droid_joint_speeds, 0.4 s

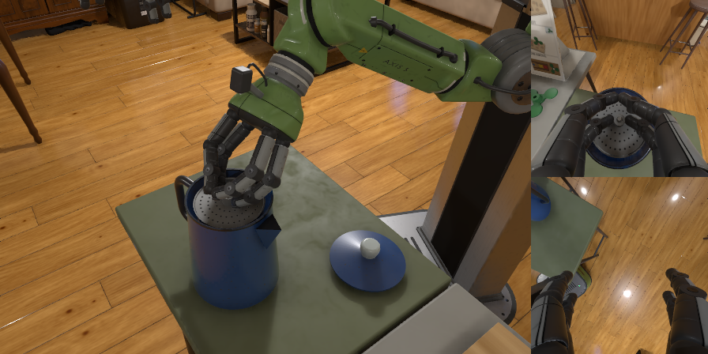R joints -8 64 9 43 127 144 168, 708 -96 286, 7 7 -100, 82 -58 1, 126, tips 18 -74 147, 18 74 147, -18 74 147, -18 -74 147. L joints -3 -23 56 81 123 92 -80, 581 291 183, 59 45 -67, 60 -80 0, 0, tips 18 5 146, 18 -8 146, -18 -15 146, -18 16 146. Torso joints 704. Camera 594 680 545, -13 -74 -66, -98 17 -1

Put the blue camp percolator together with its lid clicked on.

[0.00, 0.00, 0.00, 0.00, 0.00, 0.00, 0.00, 0.00, 0.000, 0.000, 0.000, 0.000, 0.000, 0.000, 0.000, 0.000, 0.000, 0.000, 0.000, 0.000, 0.00, -0.01, -0.02, 0.00, 0.00, -0.02, 0.02, 1.00, 0.000, 0.000, 0.000, 0.000, 0.000, 0.000, 0.000, 0.000, 0.000, 0.000, 0.000, 0.000, 0.000]
